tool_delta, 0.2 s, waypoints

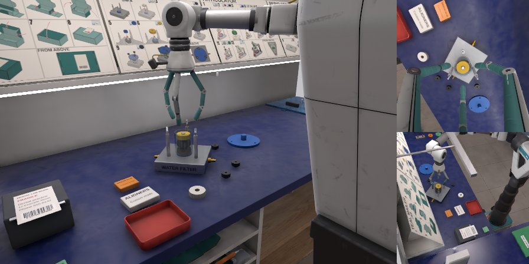R -53 248 802, 0 100 0, 19 0 98, 71, tips 0 -42 200, 36 21 199, -36 21 199. Base. Camera 408, -1 35 94, 100 2 0

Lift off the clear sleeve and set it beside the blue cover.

R500500510500500500501t500500500i500500500m500500500 B500500500
